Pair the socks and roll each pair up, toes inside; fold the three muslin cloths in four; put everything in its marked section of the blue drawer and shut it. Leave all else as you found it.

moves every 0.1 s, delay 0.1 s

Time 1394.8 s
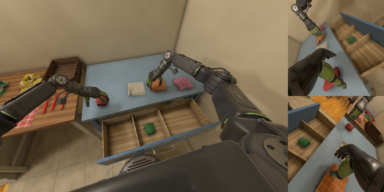C552 R523631375511599504405512470054t515513624i521581625m504581625r488582621l473584609e578573321 L429628335500600500404500473096t515512623i521399626m504394625r488393621l473399604e383573261 E485552

B534500502
B538500502
B537500501
B528500500
B515500500
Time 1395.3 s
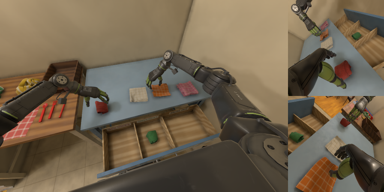C553 R523632375511599503405512470054t515513624i521581625m504581625r488582621l473584609e577573320 L429629335500600499404500473096t515512623i521399626m504394625r488393621l473399604e384573260 E485552

hold
hold
R501498496500500500500
hold
hold
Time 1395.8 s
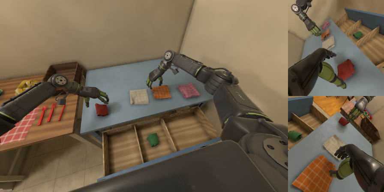C552 R523631375511599504405512470054t515513624i521581625m504581625r488582621l473584609e578573322 L429628335500600500404500473096t515512623i521399626m504394625r488393621l473399604e383573261 E485552

hold
hold
R501497497
hold
hold
